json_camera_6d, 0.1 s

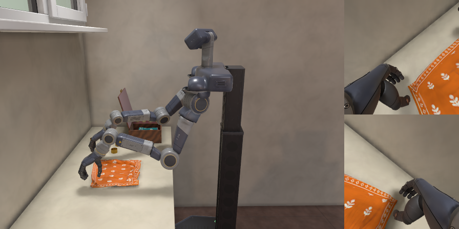R -440 220 1586, -1 96 29, -100 0 -3, 46, tips 15 16 124, 21 78 125, 4 77 125, -12 78 122, -28 79 109. L -398 303 1319, 4 96 29, 100 -4 2, 46, tips 15 -16 124, 21 -77 125, 4 -77 125, -12 -78 122, -28 -80 109. Base. Camera 1542, 0 -96 -29
{"right": {"position": [-0.440, 0.220, 1.586], "rotation": [0.029, 0.289, -0.957, -1.000, 0.002, -0.030], "gripper": 0.046, "thumb": [0.015, 0.016, 0.124], "index": [0.021, 0.078, 0.125], "middle": [0.004, 0.077, 0.125], "ring": [-0.012, 0.078, 0.122], "little": [-0.028, 0.079, 0.109]}, "left": {"position": [-0.398, 0.303, 1.319], "rotation": [-0.028, -0.290, 0.957, 0.999, -0.042, 0.017], "gripper": 0.046, "thumb": [0.015, -0.016, 0.124], "index": [0.021, -0.077, 0.125], "middle": [0.004, -0.077, 0.125], "ring": [-0.012, -0.078, 0.122], "little": [-0.028, -0.080, 0.109]}, "base": [0.000, 0.000, 0.000]}

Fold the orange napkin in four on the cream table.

{"right": {"position": [-0.431, 0.207, 1.588], "rotation": [0.029, 0.294, -0.955, -0.999, -0.004, -0.032], "gripper": 0.046, "thumb": [0.015, 0.016, 0.124], "index": [0.021, 0.078, 0.125], "middle": [0.004, 0.078, 0.125], "ring": [-0.013, 0.078, 0.122], "little": [-0.028, 0.079, 0.109]}, "left": {"position": [-0.392, 0.293, 1.311], "rotation": [-0.028, -0.292, 0.956, 0.999, -0.025, 0.022], "gripper": 0.046, "thumb": [0.015, -0.015, 0.125], "index": [0.021, -0.077, 0.125], "middle": [0.004, -0.077, 0.125], "ring": [-0.012, -0.078, 0.122], "little": [-0.028, -0.079, 0.109]}, "base": [0.000, 0.000, 0.000]}
